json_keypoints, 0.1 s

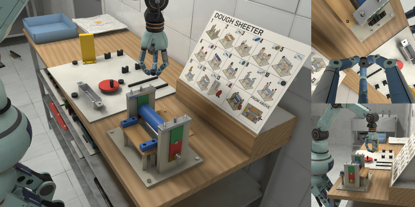R 497 -226 198, 0 0 -100, -36 93 0, 21, tips 0 -17 146, 17 9 146, -16 9 146. Base. Camera 13 -978 660, 46 69 -56, 84 -54 2
{"arm": {"points": [497.2, -225.6, 318.3, 504.6, -244.4, 198.3, 489.8, -206.6, 198.3], "thumb": [0.0, -17.4, 145.8], "index": [16.6, 9.1, 145.9], "middle": [-16.1, 9.5, 146.5]}, "base": [0.0, 0.0, 0.000]}

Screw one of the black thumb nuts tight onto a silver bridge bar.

{"arm": {"points": [466.7, -265.4, 356.3, 471.8, -277.6, 236.3, 459.2, -254.8, 236.3], "thumb": [0.0, -10.0, 142.4], "index": [6.6, 4.2, 141.0], "middle": [-4.6, 3.0, 140.7]}, "base": [-0.1, 0.0, 0.000]}
